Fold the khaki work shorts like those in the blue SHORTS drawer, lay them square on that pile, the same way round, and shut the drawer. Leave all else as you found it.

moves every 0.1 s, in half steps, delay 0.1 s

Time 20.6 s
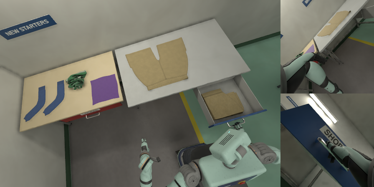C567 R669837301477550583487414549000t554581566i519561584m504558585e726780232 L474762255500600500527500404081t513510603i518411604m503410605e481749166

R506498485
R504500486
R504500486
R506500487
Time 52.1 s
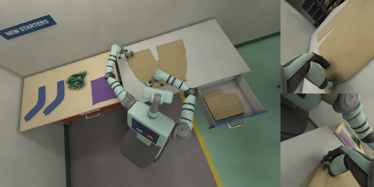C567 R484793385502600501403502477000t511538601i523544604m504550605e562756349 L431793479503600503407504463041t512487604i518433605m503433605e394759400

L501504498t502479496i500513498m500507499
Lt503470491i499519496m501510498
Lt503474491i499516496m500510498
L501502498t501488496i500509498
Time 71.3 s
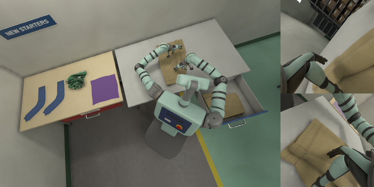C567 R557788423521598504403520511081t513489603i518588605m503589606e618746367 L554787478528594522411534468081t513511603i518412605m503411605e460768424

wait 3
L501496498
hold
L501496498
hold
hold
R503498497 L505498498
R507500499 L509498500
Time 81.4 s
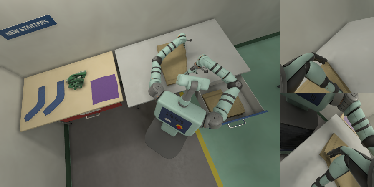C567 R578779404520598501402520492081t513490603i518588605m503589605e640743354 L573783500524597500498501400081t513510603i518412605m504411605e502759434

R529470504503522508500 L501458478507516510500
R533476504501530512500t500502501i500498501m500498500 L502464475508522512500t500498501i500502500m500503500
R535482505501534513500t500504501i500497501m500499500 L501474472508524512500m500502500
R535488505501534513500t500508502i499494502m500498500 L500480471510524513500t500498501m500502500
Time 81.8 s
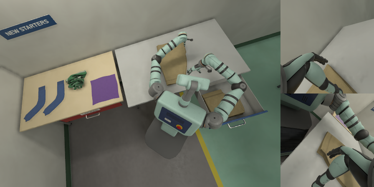C567 R583774406514599500401514509081t513492604i518587605m503587605e644742350 L573776496517598502486504401081t513508604i518416606m503413605e500756434

R529492504502528510500t500502500i500499500m500499500 L498488475509520510500
R519494502501520507500t500498500m500499500 L497494481505516509500i500497499
R509496500500510504500m500499500
Ri500503499 L498496495
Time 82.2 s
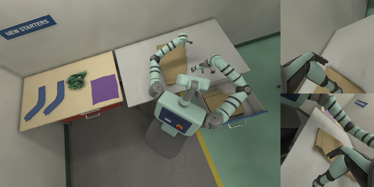C567 R590773407505600498405505530076t513495605i518582606m503586605e650744344 L572774492509599506470509405078t513507605i518418606m503414605e497756435

hold
hold
hold
B501499506
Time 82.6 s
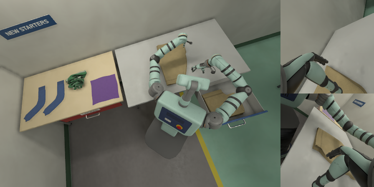C567 R590773407505600498405505531078t513493604i518582606m503585605e650744344 L572774491509599506470508405078t513506605i518418606m503414605e497756435

B503496517
B506494529
B508492540
B509490550
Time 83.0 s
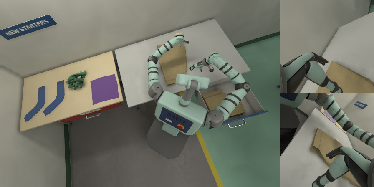C567 R584773413505600499403505522078t513493604i518582606m503585605e649744356 L559774495509599507478508403078t513506605i518418606m503414605e489756432

B511488559
B513487566
B514486571
B514486574
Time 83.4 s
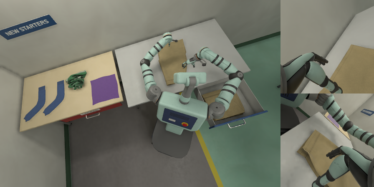C567 R567773424505600500400505503078t513493604i518582606m503585605e643744381 L526774500507599508498508400078t513506605i518417606m503414605e470756424

B515486575
B515485574
B514486572
B513487567
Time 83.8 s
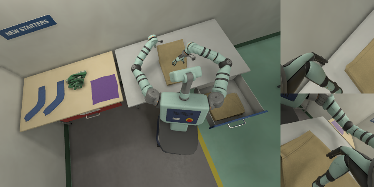C567 R546773432505600501402505480078t513493604i518582606m503585605e629744408 L489774497505599509521508402078t513506605i518417606m503414605e451756410

B511488560
B510490552
B508492542
B506494531
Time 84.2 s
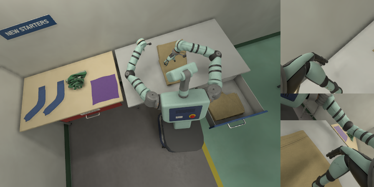C567 R529773435505600502407505464078t513493604i518582606m503585605e616743424 L463774490504599510536508407078t513506605i518417606m503414605e440756398

B504496520
hold
hold
hold
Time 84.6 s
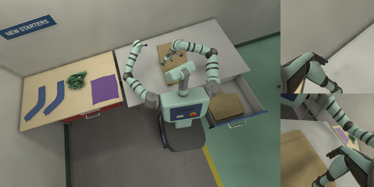C567 R526773436505600502408505461078t513493604i518582606m503585605e613743428 L457774488503599510539508408078t513506605i518417606m503414605e438756395

hold
hold
R508498501500504500500
R518496504500508500500
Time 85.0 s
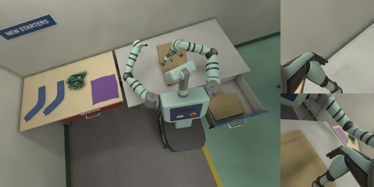C567 R526773436505600502408505462078t513493604i518582606m503585605e614743428 L457774488503599510539508408078t513506605i518417606m503414605e438756396

R530496507499514502500
R537498510501518503500
R542498514501520503500
R544496519499524502500i500503499
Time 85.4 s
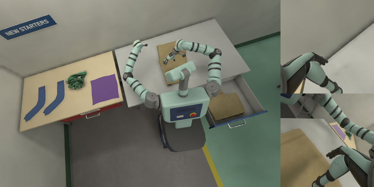C567 R534773438503600502403504474078t513493604i518582606m503585605e622744426 L457774488503599510539508408078t513506605i518417606m503414605e438756396

R543498521500524500500 L507496499500502500500
R542498523500524500500t500501500m500499500 L515496500499504502500i500498499m500501500
R542498523499524502500t500504501 L524496500497508501500t500497501
R540498524499524502500t500509502i500501500m500498500 L530496500497510501500t500492501i500501500m500503500
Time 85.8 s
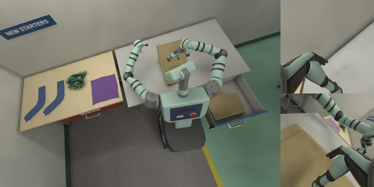C567 R543773444502600501400503493076t513494605i518582606m503585605e632743422 L460774488503600509536507407077t513506605i518418606m503415605e439756397

R536496527500524500500t500501500i500504499m501500500 L534498502497512501500t500499500i500498499m500501500
R534496528502526501500t500503500i500502499m500499500 L538498504497512501500t500495501i500499500m500503500
R532498527501526503500t499496499i500503499 L538496504497512501500t499503499i500494498m500501500
R533498530500524500500t499500500 L538496504497512501500t499500500m500501500
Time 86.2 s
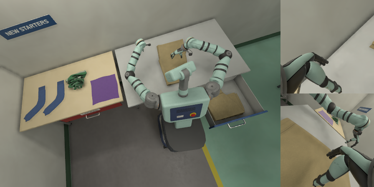C567 R551773450501600500401501513073t513498605i518584606m504584605e639743419 L468774489503600507527506404071t513501606i518419607m503418605e443756400

R530498531500524500500t500497500i500499500 L537498505497510501500t500491500i500502500m500504500
R526498531502524501500m500499500 L537500505497510501500t500500499i500499499m500501500
R526498531502524501500t500502500 L536498503497510501500t500502499i500498499
R523498532500524500500t500500499m500499500 L536498503497510501500t500505499m500500501
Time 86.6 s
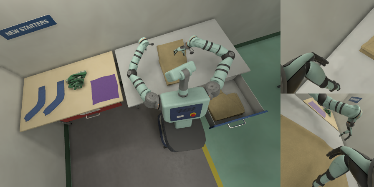C567 R557773458501600500405501531074t513496605i518583606m503583605e642742417 L476774491502600504520504402067t513500605i517421607m503419605e448755403

R522498534500524500500t500503501i500498501m500498500 L535498505497510501500m500501500
R520498533502524501500t500510501i500492501m500495500 L535500505499508502500t500499500m500502500
R518498534502526501500t500501500i500501500m500499500 L536500503499508502500t500499500
R516498533502526501500t500507500i500497500m500498500 L533500504497506501500t500494501m500501500
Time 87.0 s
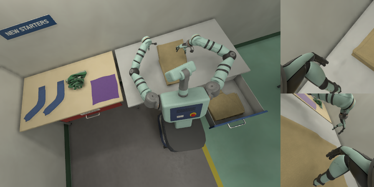C567 R562773466500600500413500549063t513503606i517578607m503580605e643741416 L484775492501600502513502401068t513501605i517421607m503421605e453755406

R513498534500524500500t500494499i500504499m500501500 L533500504498506499500t500499500i500494498m500501500
R513498534500524500500t500499500m500498500 L533500504500506500500t500499500i500499498m500502500
R510498533502524501500t500507500i500497500m500496500 L531500503499506502500i500499499m500501500
R507498534502524501500t500499499i500498499m500499500 L531500503t500491500i500501500m500504500
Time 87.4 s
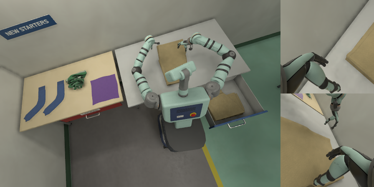C567 R564774473500600499422500562067t513500606i518581606m503579605e642741417 L491776494501600501509501400066t513499605i517420607m503422605e457755407

R506498536502524501500t500502500i500498500m500498500 L531500503500504500500t500498500i501498499m500502500
R504498535503524499500t500495499i500503499m500501500 L531502505500504500500t500499500i501502499m500503500
R503500538501526498500t500498500i500501500m500499500 L531502505i500501499m500501500
R502500545500526500500t500506500i500495500m500497500 L531502503500502500500t500500499i500503500m500502500
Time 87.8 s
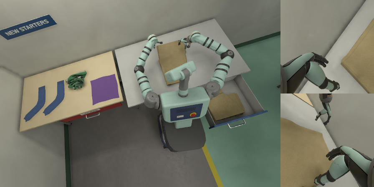C567 R565774482500600500435500576064t513502605i517580606m503578605e639740419 L498777495500600500506500400060t513496605i518421605m503425605e462754410

R500500550502526501500t500501500i500497500m500499500e461498520 L530502502i500505500
R496504553503526499500t500505500i500497500m500498500e456498520 L530502502500502500500t500498500m500502500
R494506554503526499500t500497499i500500499 L529504504i500504500m500502500
R495508555502526501500t500499500i500499500 L529508504t500493500m500502500
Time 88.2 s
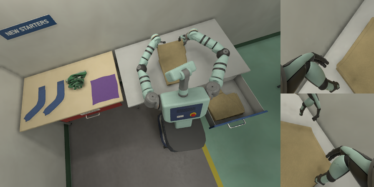C567 R565776495500600499454500589058t513505605i517576606m503575605e629740423 L506779497500600500505500400056t513494605i518426605m503427605e469754412

R494510552502524501500t500511499i500492500m500495499 L529510504t501484499i500508500m500505499
R491514549503522499500t500503500i500496500m500495500 L527514503500498500500t500498500i500504500m500503500
R491518540503520499500i500496500 L525516502t500496500i500505500m500504500
R491522529503516499500t500503500i500497500m500497500 L521516503500498500500t499506500i500499500m500500501
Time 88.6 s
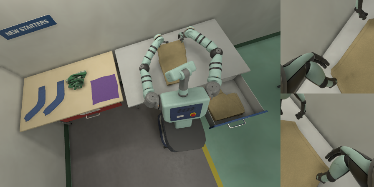C567 R564779506500600499468500595049t513510605i517571605m504571605e621741426 L511782499500600499506499400043t513486604i518431605m504430605e474755413

R494522519503512499500t501511499i500493500m500496500 L515510500t500504500i500499500
R495520511502508501500t500499500i500499500m500499500 L512506499i500499500m500499500
R498512504t500497500
hold
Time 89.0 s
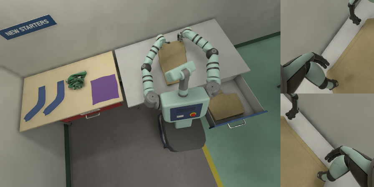C567 R563785511499600500476500597044t513511605i517568606m504568605e614744428 L515785500500600499506499400047t513490605i518431605m504430605e478756413

Rm500501500 L500496496
Ri500501500
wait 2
R497496497 L498496495
R495496496 L494496493
hold
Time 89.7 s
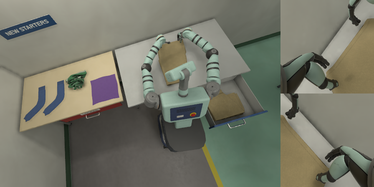C567 R563785511499600500476500597047t513509605i517569606m504569605e614744428 L514785499500600499506499400047t513491605i518431605m504430605e478756413

L498498495
hold
L500496496
L500496496
R501500494500502500500 L500500496502498501500
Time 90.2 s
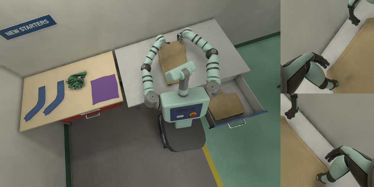C567 R562785511499600500476500597047t513509605i517569606m504569605e614744428 L514785499500600499506499400047t513491605i518431605m504430605e477756413

R501506492 L502506495
R502512490503504499500 L504512495503498499500
R502514490504504500500 L504514495504498500500
R502514490504504502500 L502516495504496500500
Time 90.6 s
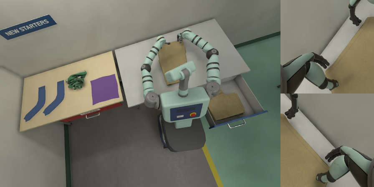C567 R563787510500600502478498598047t513509605i517569606m504569605e616745428 L515787499500600501508501400047t513491605i518431605m504430605e477758413

R502514490502504501500 L502514495
R501510492502504501500 L502510495
R502504495 L502506496502498501500
R501500494
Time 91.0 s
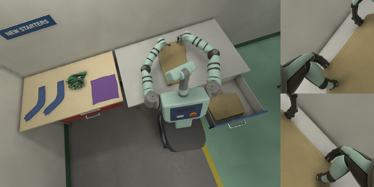C567 R563791509499600503481496598047t513509605i517569606m504569605e618746427 L516791499500600503510503400047t513491605i518431605m504430605e476760413

hold
hold
hold
R499500497 L500498496
R499504497 L500500496
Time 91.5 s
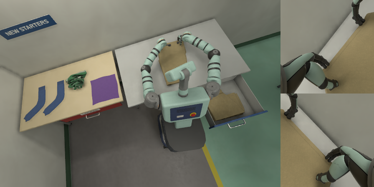C567 R563791508499600503481497598047t513509605i517569606m504569605e618746427 L516791499499600503510503401048t513491605i518431605m504430605e477760413

R499506497 L499502497
R499506497
R501508498 L499500497
R501508498 L499502497
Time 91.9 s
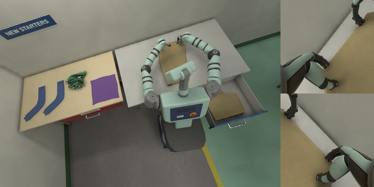C567 R563792508499600503481496598047t512509605i517569606m504569605e618747427 L516791499499600503510503401048t513491605i518431605m504430605e477760413

hold
R501508498 L499502497
hold
L500502500
L500504500m500501500
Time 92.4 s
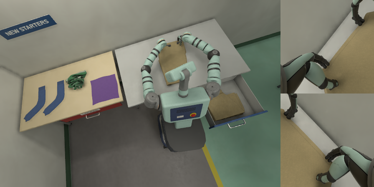C567 R563792508499600503481497598047t512510605i517569605m503570605e617747427 L516792499500600503510503401047t513490604i518431606m504430605e477761413

Ri501500499 Lt500501500
Lt500501500
Rt501499500i501500500
hold
Lt500502500
Rt502498499
Rt502498500
Ri499500500
hold
Rt501501500i499499500m500499500 Lt500500501i500501500m500501500
Rt501505500i500497500 L500504496t500495500i500503500m500502500
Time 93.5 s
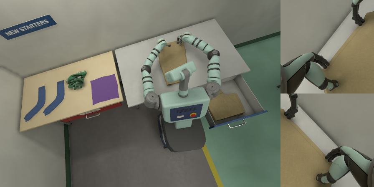C567 R563792508499600503481497598047t512509604i518569605m503569605e617747427 L516792499500600503510503401047t513491604i518431605m504431605e477761413

R502508496t501513499i500492499m500496499 Lt501487499i500508499m500504499
Rt502523496i500485498m500492499 Lt502477496i500515498m500508499
R502508496t503531492i500480496m500489498 L499504497t503469492i499520496m500511498
Rt503527492i500483496m500489498 L499504497t502474492i499517496m500511498
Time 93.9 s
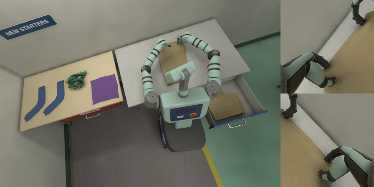C567 R563792508499600503481497598019t514528601i518557604m504562604e618748427 L516792498500600503510503401018t514472602i518444604m504438604e477761413

Rt501513497i500490498 Lt501487496i500510498m500508499
R502504495t500502501i499495500m500496501 L498502495t500496499i500505499m500504500
R501506494t499498502i499497501 L499502493t499506502i500500501m500500501
R501508494t499496502i500498500m500500501 Lt498513504i500495502m500497502
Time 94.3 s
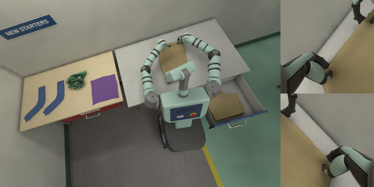C567 R563792507499600504481496598007t514535601i517554604m504556604e619747427 L516792498500600504510504401009t514466601i517447604m504443604e476761412

Rt499492503i500501500m500501501 L498504495t498513503m500499501
R502510495t499488503i500503501m500502501 L498506495t499512503m500500501
Rt499491503 Lt499506502i500499501
Rt499492502i500503501 L499508497t500501501i500501500
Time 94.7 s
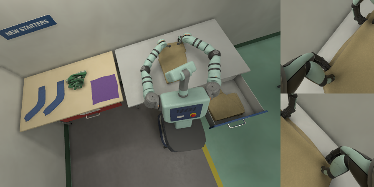C567 R563792507499600504481496598015t513529603i517555605m504557604e619747427 L516792497500600504510504401021t513477604i517444605m504442605e475762412

R502510496t500500501i500499500 L500508496t500493499i500505499m500502499
Rt501509497i500494498m500497499 L500506496t501484495i500511496m500506498
R503510497t502519493i500487496m500493498 Lt503476490i500517494m500509497
R504508495t503523489i499483494m500491497 L499506497t503476489i499517493m500509497
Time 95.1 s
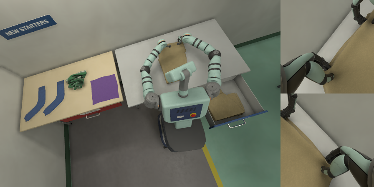C567 R563792506499600504481496598007t514534602i518553604m504555603e620747427 L516792497500600504510504401007t513467602i518449604m504446604e475762412

L500504496
R502508495i499485494m500494498 L498504495i499515494m500506498
Rt502518490m500493498 L498504495t502483492m500506498
Ri500484494 L498504495i500516493m500507498
